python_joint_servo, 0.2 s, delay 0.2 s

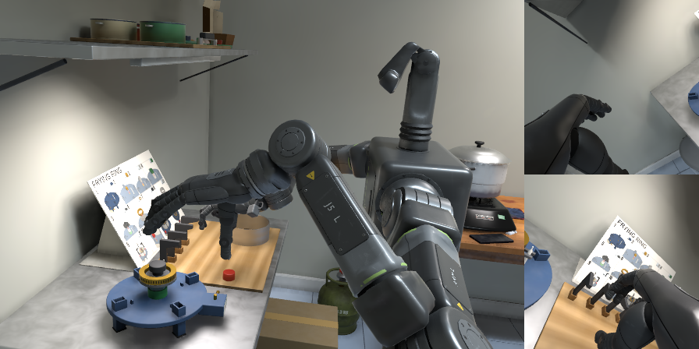R joints 74 42 -92 128 12 -96 93, 468 -145 1009, 39 -11 -91, 90 -14 41, 48, tips 15 15 124, 24 78 125, 7 78 126, -10 40 66, -21 39 60. L joints 11 81 29 133 75 -84 38, 371 364 1223, 30 0 -95, -95 0 -30, 96, tips 15 12 123, 21 -106 124, 4 -106 125, -13 -107 122, -28 -104 102. Torso joints 359. Base. Camera 182 963 1510, 13 -95 -28, -99 -16 5
right.servo_j([1.289, 0.729, -1.609, 2.234, 0.203, -1.668, 1.630])
right.gripper.move(0.048)
right.move_thumb(0.015, 0.015, 0.124)
right.move_index(0.024, 0.078, 0.125)
right.move_middle(0.007, 0.078, 0.126)
right.move_ring(-0.010, 0.040, 0.066)
right.move_little(-0.021, 0.039, 0.060)
left.servo_j([0.197, 1.405, 0.498, 2.320, 1.301, -1.459, 0.664])
left.gripper.move(0.096)
left.move_thumb(0.015, 0.012, 0.123)
left.move_index(0.021, -0.106, 0.124)
left.move_middle(0.004, -0.106, 0.125)
left.move_ring(-0.013, -0.107, 0.122)
left.move_little(-0.028, -0.104, 0.102)
torso.move(0.359)
base.move(0.000, 0.000, 0.000)

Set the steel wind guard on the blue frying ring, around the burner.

right.servo_j([1.214, 0.810, -1.605, 2.302, 0.138, -1.886, 1.834])
right.move_middle(0.007, 0.078, 0.125)
right.move_ring(-0.010, 0.040, 0.065)
right.move_little(-0.022, 0.039, 0.059)
left.servo_j([0.196, 1.405, 0.498, 2.321, 1.300, -1.459, 0.664])
